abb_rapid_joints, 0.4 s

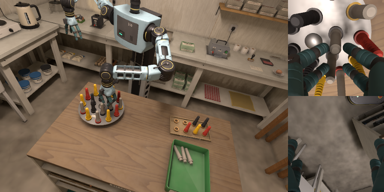R joints 28 120 -24 135 114 -77 -62, 310 -359 267, 0 0 -100, 0 100 0, 112, tips 19 -66 131, 19 66 131, -19 66 131, -19 -66 131. L joints 71 51 -79 99 -102 88 141, 485 226 125, 0 0 -100, -7 100 0, 20, tips 19 18 131, 19 -18 131, -19 -18 131, -19 19 131. Torso joints 792. Base. Camera 892 738 829, -60 -39 -70, -64 76 13
T_ROB_R: MoveAbsJ [28.0,120.2,-23.8,134.7,114.4,-76.9,-61.5], vmax, fine, tool0;
T_ROB_R: g_MoveTo 111.7;
T_ROB_R: Set_thumb [18.6,-65.8,131.2];
T_ROB_R: Set_index [18.6,65.7,131.2];
T_ROB_R: Set_middle [-18.6,65.7,131.2];
T_ROB_R: Set_ring [-18.6,-65.7,131.2];
T_ROB_L: MoveAbsJ [71.0,50.7,-78.9,98.8,-102.2,88.0,141.2], vmax, fine, tool0;
T_ROB_L: g_MoveTo 20.0;
T_ROB_L: Set_thumb [19.0,17.8,131.0];
T_ROB_L: Set_index [18.6,-18.4,130.7];
T_ROB_L: Set_middle [-18.6,-18.4,130.7];
T_ROB_L: Set_ring [-18.6,18.7,130.6];
Set_torso [792.3];
Set_base [0.0,0.0,0.0];

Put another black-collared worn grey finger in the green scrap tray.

T_ROB_R: MoveAbsJ [27.9,120.1,-23.7,134.7,114.3,-76.9,-61.5], vmax, fine, tool0;
T_ROB_L: MoveAbsJ [70.3,50.5,-79.2,98.3,-102.8,87.1,141.0], vmax, fine, tool0;
T_ROB_L: g_MoveTo 19.7;
T_ROB_L: Set_thumb [19.0,18.2,130.9];
T_ROB_L: Set_index [18.6,-18.6,130.6];
T_ROB_L: Set_middle [-18.6,-11.6,131.3];
T_ROB_L: Set_ring [-18.6,11.8,131.2];
Set_base [0.0,-0.2,0.0];
